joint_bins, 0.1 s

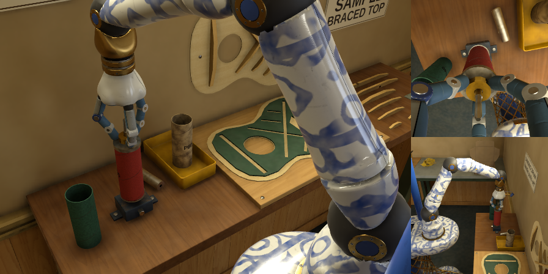R joints -34 26 -21 90 10 66 141, 518 149 214, 0 0 -100, -65 -76 0, 29, tips 0 -24 146, 18 12 146, -20 10 146. Torso joints 578. Base. Camera -116 426 706, 64 -49 -59, -59 -81 2

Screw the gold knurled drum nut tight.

134 128 136 128 124 128 89 59 128 128 128 128 128 128 127 128 128 128 128 128 128
